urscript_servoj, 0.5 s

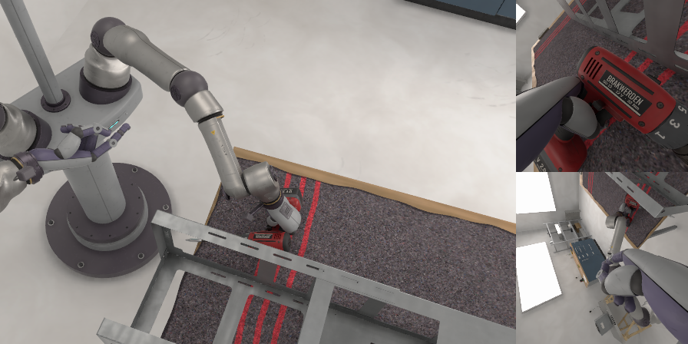R joints -2 17 75 61 88 55, 431 -84 555, -36 86 36, 45 50 -74, 0, tips 36 86 104, 29 124 133, 5 28 83, -11 24 77. L joints -6 73 51 -47 43 51, 736 194 21, -20 -4 -98, -93 -31 20, 0, tips 17 -46 134, 23 -55 138, 6 -49 136, -12 -50 130. Camera 1069 -342 1399, -32 40 -86, 72 69 6
servoj([-0.0433, 0.2909, 1.3148, 1.0590, 1.5322, 0.9524]) # right
rq_move(255) # right
set_thumb([0.036, 0.086, 0.104]) # right
set_index([0.029, 0.124, 0.133]) # right
set_middle([0.005, 0.028, 0.083]) # right
set_ring([-0.011, 0.024, 0.077]) # right
servoj([-0.1112, 1.2666, 0.8965, -0.8178, 0.7535, 0.8950]) # left
rq_move(255) # left
set_thumb([0.017, -0.046, 0.134]) # left
set_index([0.023, -0.055, 0.138]) # left
set_middle([0.006, -0.049, 0.136]) # left
set_ring([-0.012, -0.050, 0.130]) # left

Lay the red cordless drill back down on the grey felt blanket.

set_thumb([0.035, 0.086, 0.104]) # right
set_index([0.029, 0.123, 0.133]) # right
servoj([-0.0743, 1.1831, 1.1550, -1.1855, 0.5644, 1.2319]) # left
set_thumb([0.016, -0.039, 0.134]) # left
set_index([0.023, -0.065, 0.138]) # left
set_middle([0.005, -0.058, 0.136]) # left
set_ring([-0.012, -0.059, 0.132]) # left
